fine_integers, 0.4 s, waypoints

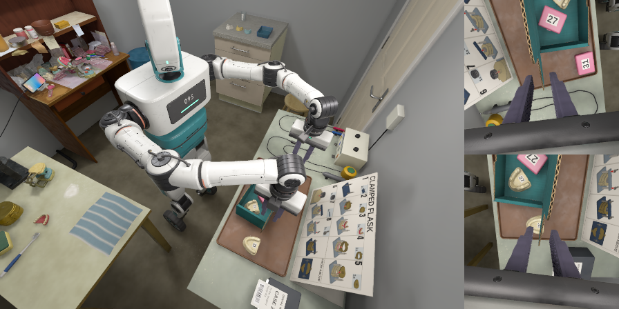R 608 -147 235, 0 0 -100, 100 6 0, 30. L 592 113 237, 0 0 -100, -100 -6 0, 29. Base. Camera 639 -439 881, -33 51 -79, 82 58 3
60842,-14735,23528,21572,22836,-35,2992,59242,11306,23687,-22803,21555,-13,2921,0,0,0

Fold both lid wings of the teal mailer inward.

60843,-14743,18546,21578,22806,-16,2992,59437,11195,18661,-22803,21558,-9,2921,12,5,1
